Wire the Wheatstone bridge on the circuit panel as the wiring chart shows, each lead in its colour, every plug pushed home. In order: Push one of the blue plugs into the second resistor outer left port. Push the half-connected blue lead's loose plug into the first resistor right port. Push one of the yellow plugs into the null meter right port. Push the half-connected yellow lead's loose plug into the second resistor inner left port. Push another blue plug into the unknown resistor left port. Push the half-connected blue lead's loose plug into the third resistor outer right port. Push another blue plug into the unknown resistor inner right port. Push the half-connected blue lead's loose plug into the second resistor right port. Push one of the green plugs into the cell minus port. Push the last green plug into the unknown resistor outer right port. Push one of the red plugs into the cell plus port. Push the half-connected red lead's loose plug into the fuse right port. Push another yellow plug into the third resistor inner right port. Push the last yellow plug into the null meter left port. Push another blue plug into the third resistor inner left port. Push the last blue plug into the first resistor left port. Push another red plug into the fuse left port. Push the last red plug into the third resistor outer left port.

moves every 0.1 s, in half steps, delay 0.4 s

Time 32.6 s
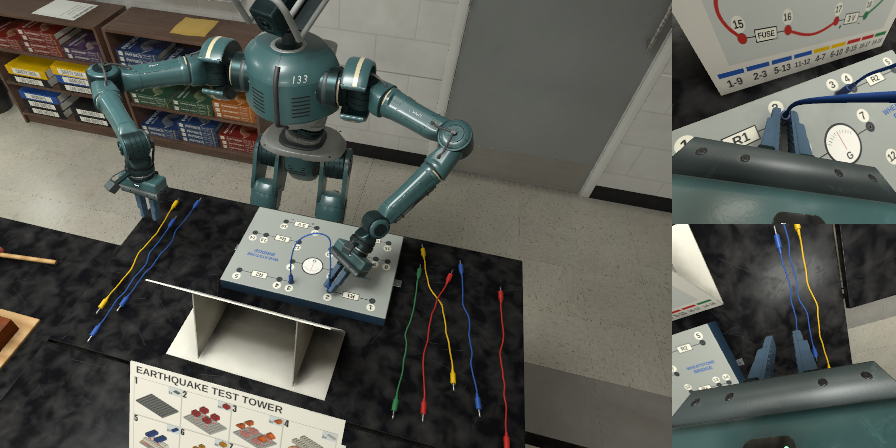C547 R375722468494599486407500536026e341663541 L497754431445571456438500578011e577674490

L500498500
hold
hold
hold
L500498500500500500511
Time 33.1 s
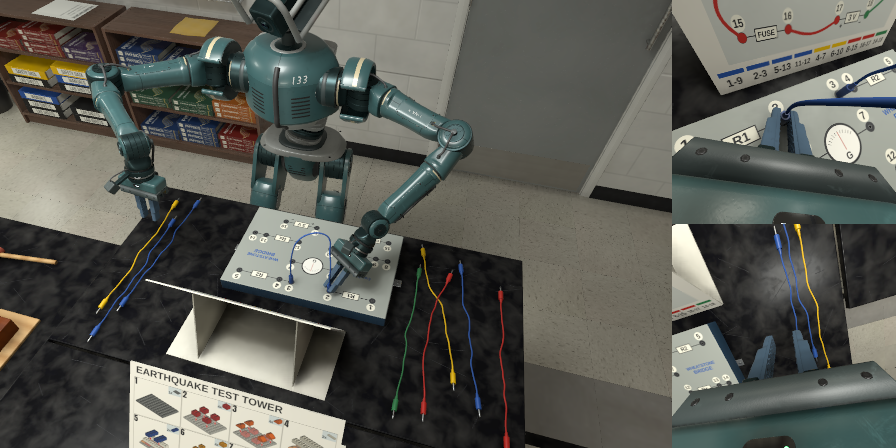C547 R375722468495599486407500536026e341664541 L497754431446572457438500578011e577673490

hold
hold
hold
R500500503500498500500 L503496502
R497498518497488500500 L513476510
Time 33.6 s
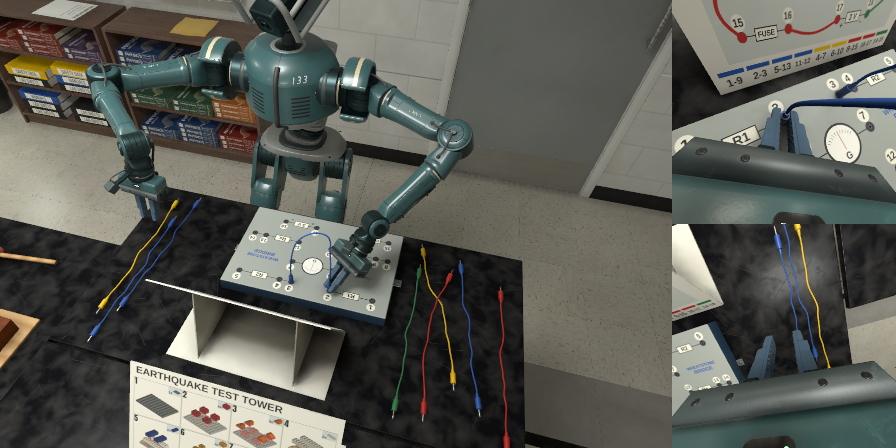C547 R375722468494599486407500536026e341663541 L497754430446572457438500578019e577673490

R492498534494474501500 L522450517501498498500
R490504540492454501500 L524426521504486495500
R492514534489438502500 L518412519510472490500
R494522528487430500500 L513406512515456486500
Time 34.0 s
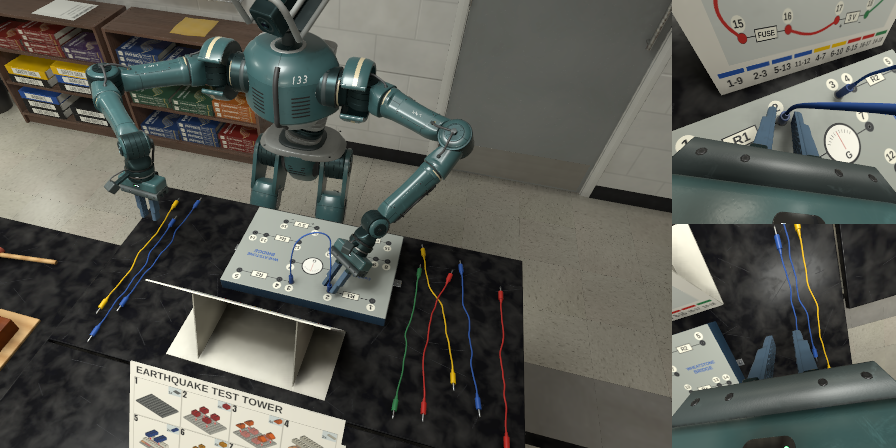C547 R375722469495599486406500535026e341664542 L497753431446572457438500578022e579672491

R492520527486428499500 L508404506518448486504
R493520530485428496500 L503402502521444486500
R494520528488428493500 L499402502522442487500
R494520528489428492500 L496404499523442490500
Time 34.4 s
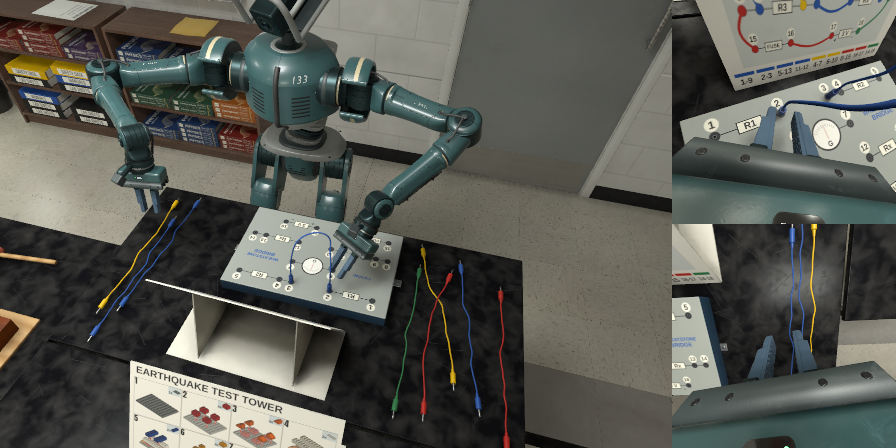C547 R373723476500598478400500500026e336667554 L502737435455577454428500569022e584667499

R494520528489428492500 L492404497524442491500
R494520528490428490500 L488404496526444495500e435434459
R492520527491428488500e500506517 L481412496524446498500e433436465
R494520528492426487500 L469452492520454500500
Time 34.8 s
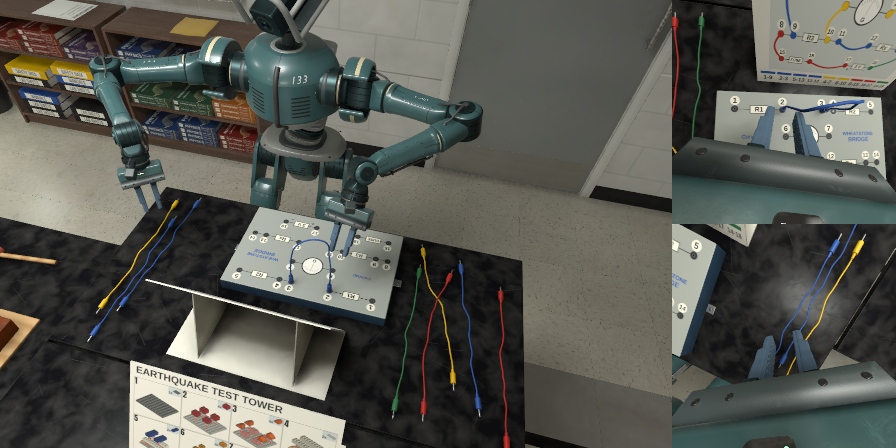C547 R372727482516595473413500450026e333670566 L502717436482586453406500535026e578659492

R494518528494428488500 L462494491514468501500
R494522528497428488500 L472514494508484499500
R494520528498428486500 L488506496503494500500
R496520529498428486500
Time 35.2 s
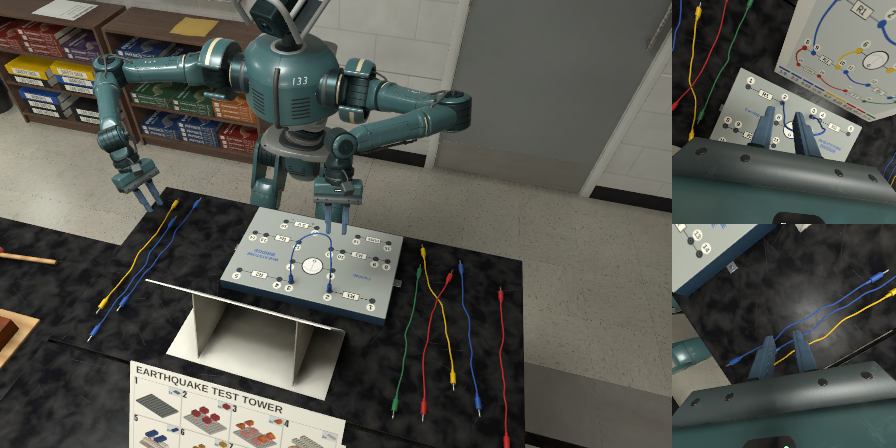C547 R370732488537591480450501413026e333672571 L499698435501594466400499496026e565647484

R496520529501428486500
R494520528504428485500e509508447 L500502500
R494520528505428486500
R494518528506428489500
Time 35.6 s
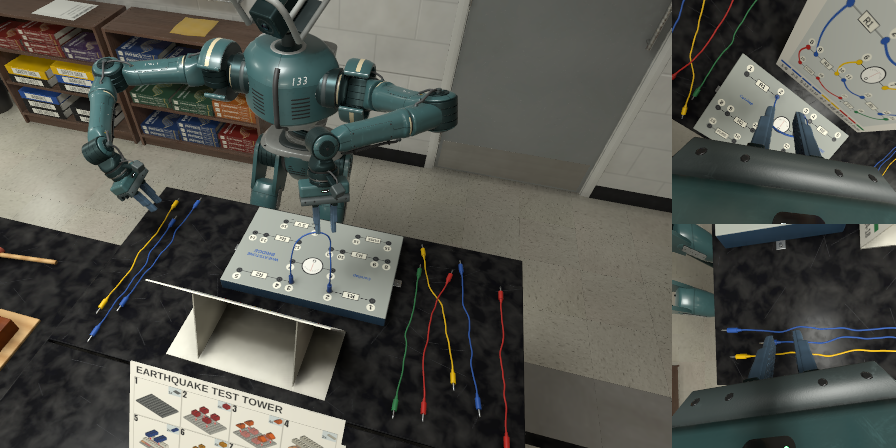C547 R369736494551586500499500400026e334675565 L495699434505596471401500485026e560646481

R496520529508426489500
R494520528510428490500
R494522528512428491500
R494522528512428494500e523506450
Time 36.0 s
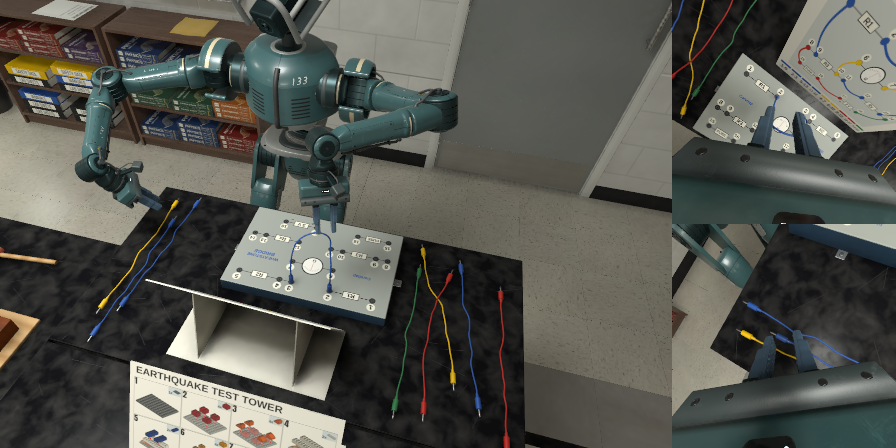C547 R368740500552580530550500413026e336677554 L495699434504596471401500485026e560646481

R496526529511432496500
R498542533510448497500
R500556537506470499500
R500542527503486500500
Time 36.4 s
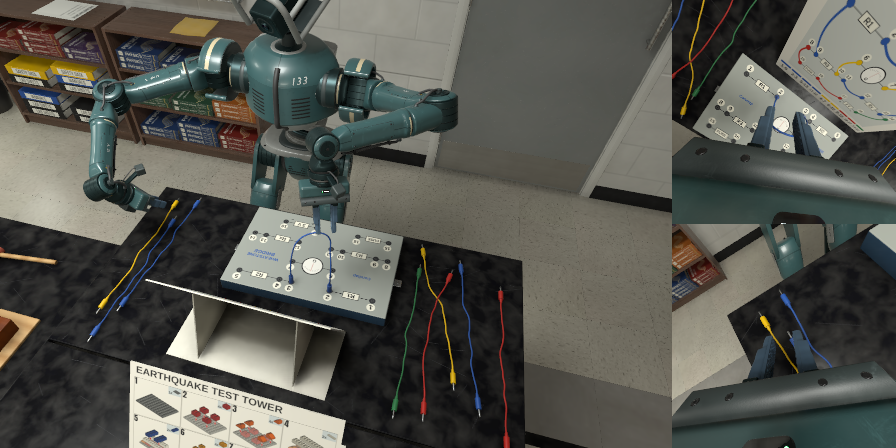C547 R367744506534574558586500450026e341680543 L495700434504596471401500485026e560646481

hold
hold
hold
R502520524506506499500
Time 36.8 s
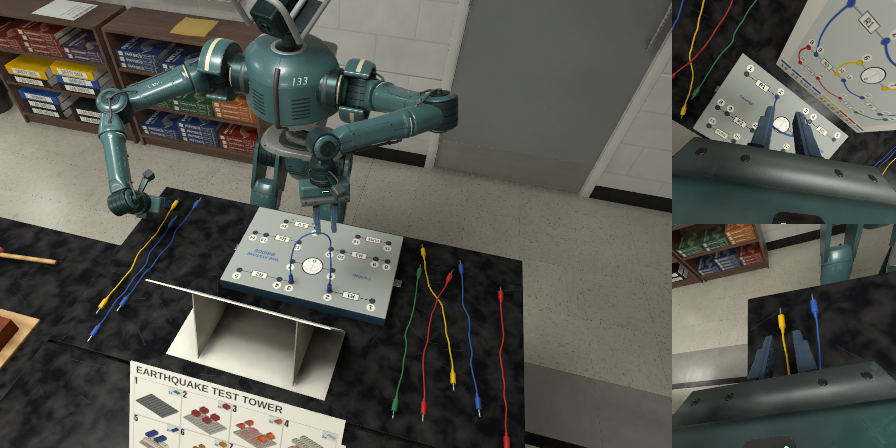C547 R367753513515569570598500480026e343684540 L495700434504596471401500485026e560646481

R506540549512512497500
R507546558515512496500
R508536546512510497500
R506528529
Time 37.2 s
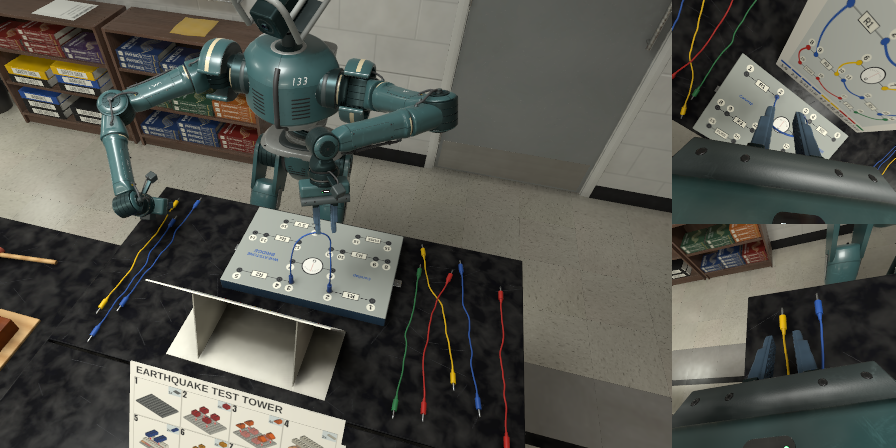C547 R367754513514569571598500481026e342684540 L495700434504596471401500485026e560646481

R502524517
R501514508500500500500
hold
hold
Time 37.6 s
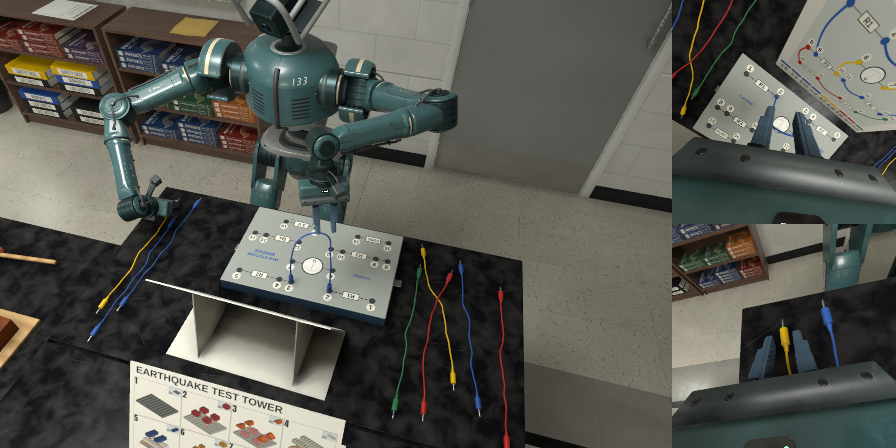C547 R368763524521562576596500473026e342689544 L495700434504596471401500485026e560646481

R500504503500500500474
hold
hold
hold
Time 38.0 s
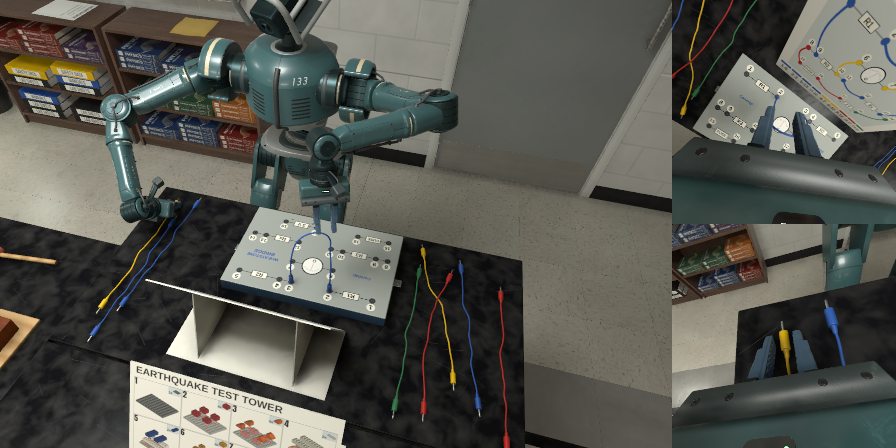C547 R368765525521562576596500473026e342690544 L495700434504596471401500485026e560646481

hold
hold
hold
hold
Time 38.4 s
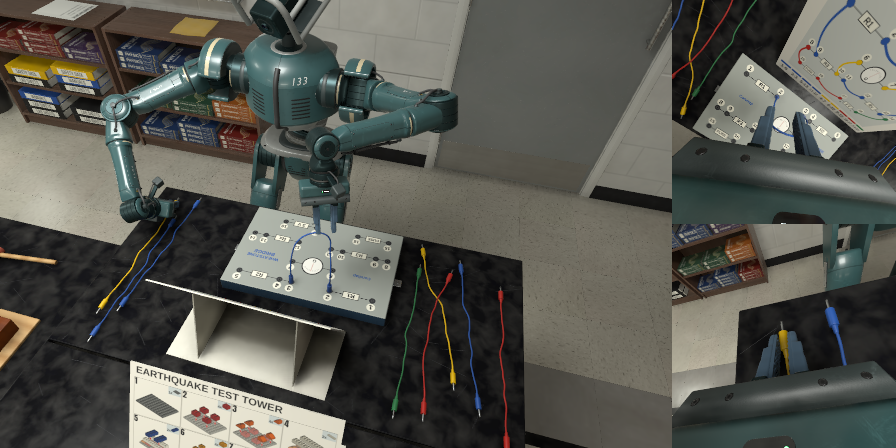C547 R368765525521562576596501473012e342690544 L495700434504596471401500485026e560646481

R510476497
R521446488498500499500
R547436467488500503500e496466492
R575446449478498506500
R594464438464496508500
R603476432454494511500
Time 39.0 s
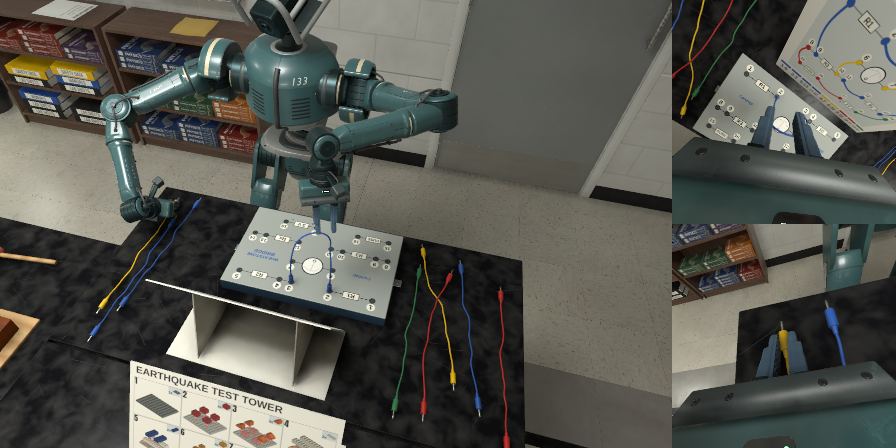C547 R369761525521562576596500473012e341688545 L495700434504596471401500485026e560646481

R603482432449496512500
R603482432449496512500
R601484431448494509500e532482447
R604484430448494509500e540480440
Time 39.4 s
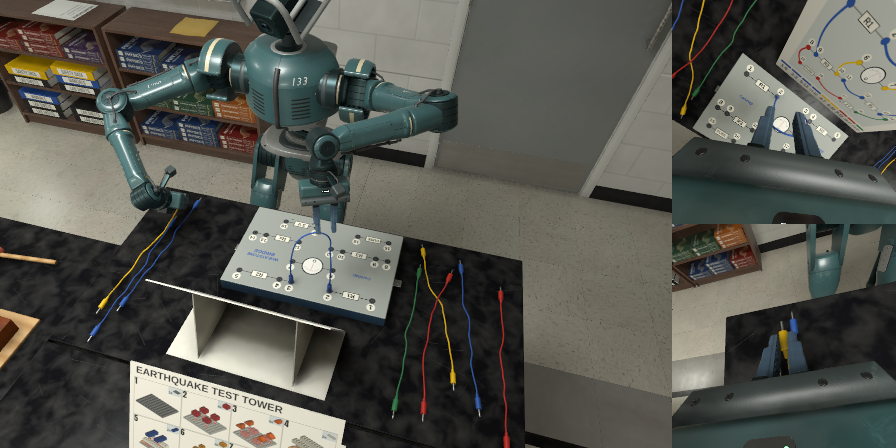C547 R385751514516576562597500475012e343682539 L495700434504596471401500485026e560646481

R603484432448494509500e547482437
R603484432448494509500
R601486431448494509500
R604484430447494508500
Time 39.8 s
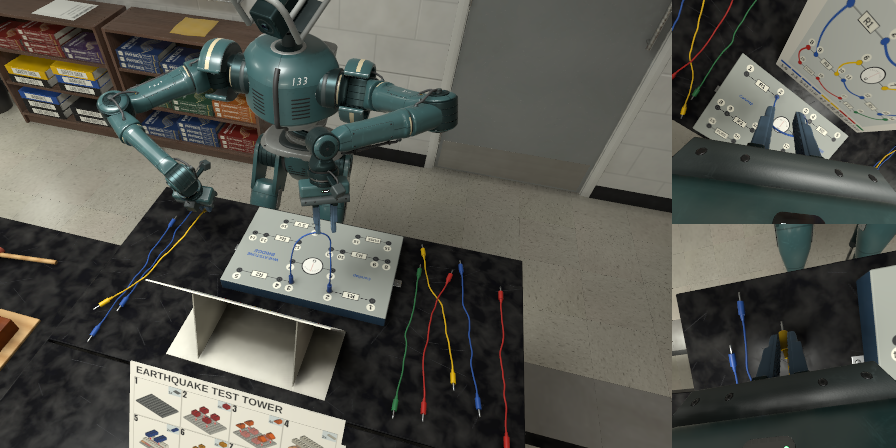C547 R407748500506595531598500479012e349679528 L495699434505596471401500485026e560646481

R603484432447494508500
R603486432447494508500
R603486432448494506500
R603486432448494506500
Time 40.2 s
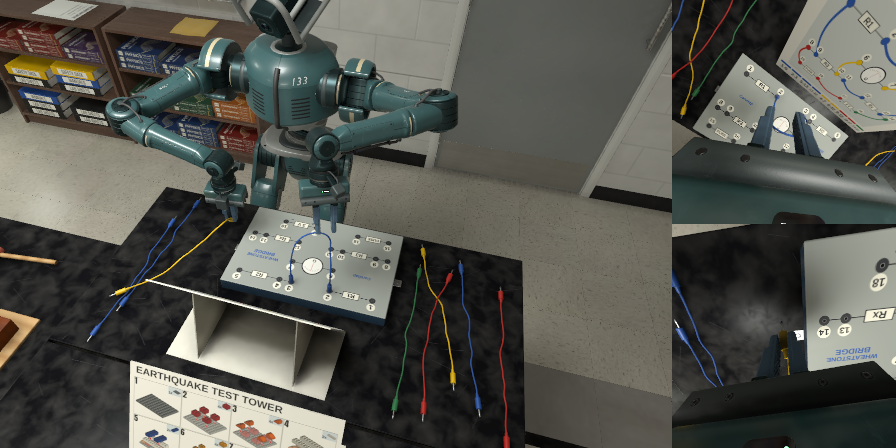C547 R428745485498600495599501483012e363676514 L495700434505596471401500485026e560646481

R596488434454496505500
R588496439462496504500
R570510450476498502500
R550524463
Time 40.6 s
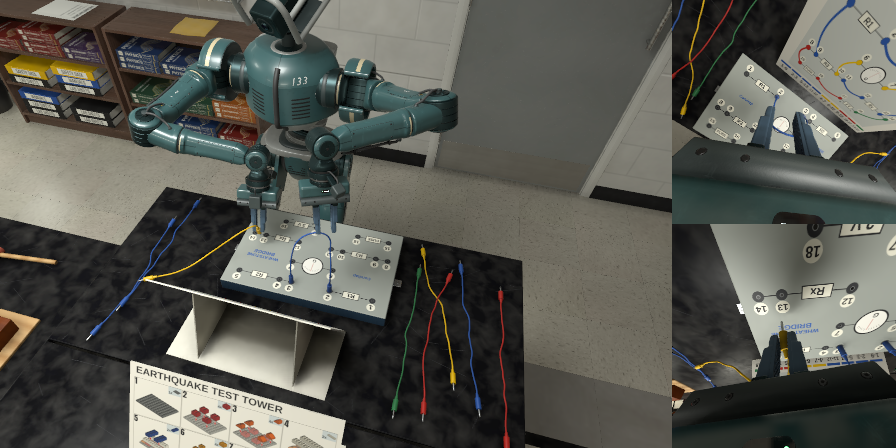C547 R450742471495591458599500487012e384676502 L495700434505596471401500485026e560646481

R526532479497500500500
R510534490
R502522497
hold
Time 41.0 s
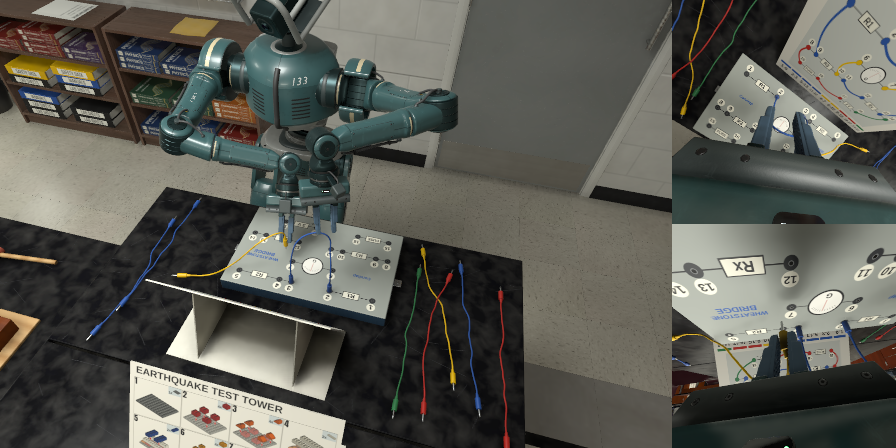C547 R467742460493579439599499489012e400679498 L495700434504596471401500485026e560646481

hold
hold
hold
R494504498
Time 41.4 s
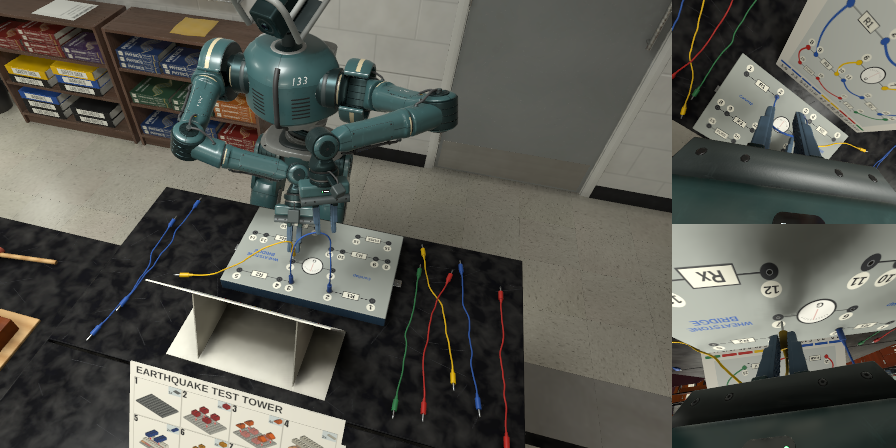C547 R470747458493578438599500489012e403681498 L495700434504596471401500485026e560646481

R491508498
R493506500
R497502500
R500504500
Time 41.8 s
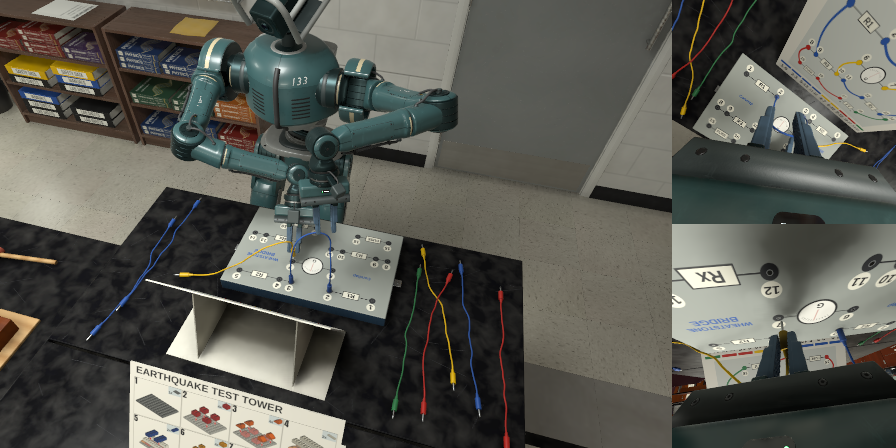C547 R470747458493579438599500489012e402682498 L495700434504596471401500485026e560646481

R500508500
R500510500
R500510500
hold
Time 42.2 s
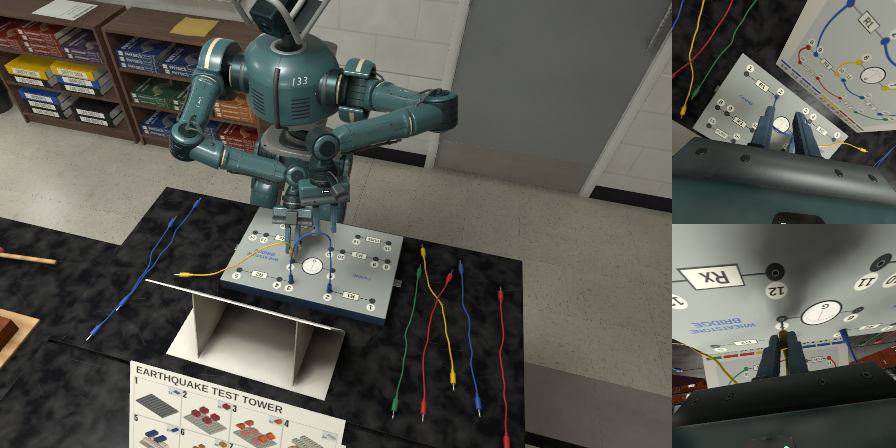C547 R468748457493579438599500489012e402682498 L495700434504596471401500485026e560646481

hold
hold
hold
R499512502
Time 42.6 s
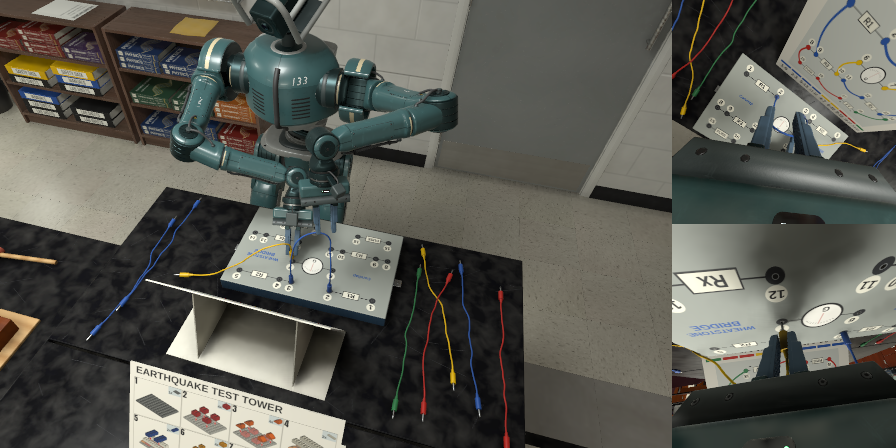C547 R469750457494578438599499489012e402683499 L495699434504596471401500485026e560646481

R499522502
R499526502 L500500500
R499524502
R497524500
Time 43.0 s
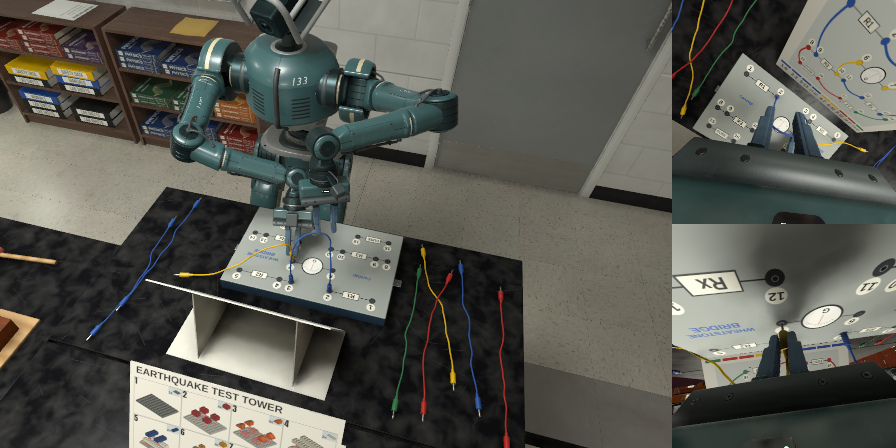C547 R469750457494578438599499489012e402683499 L495700434504596471401500485026e560646481

R497524500
R497518500
hold
hold
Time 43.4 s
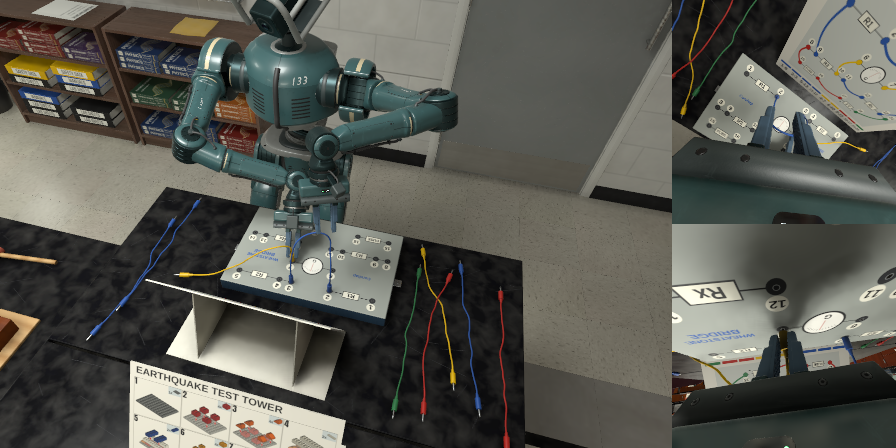C547 R469753457493578437599499489012e403685499 L495699434504596471401500485026e560646481

R497508500
R497500500
R499498502
hold
R499496502
